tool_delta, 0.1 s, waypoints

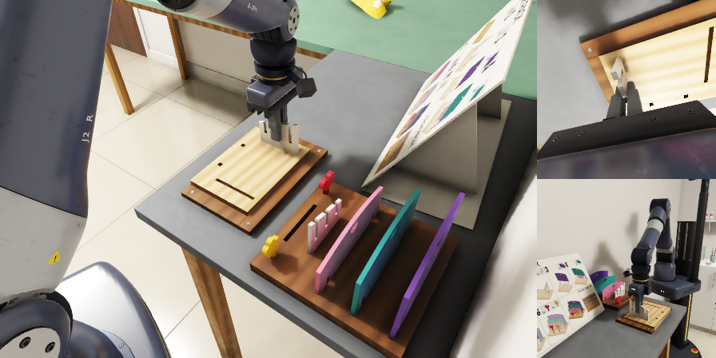R -8 458 600, 0 100 0, -60 0 -80, 6. Camera 516, -4 70 72, 100 6 0

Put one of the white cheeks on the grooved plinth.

R500500502498501500511
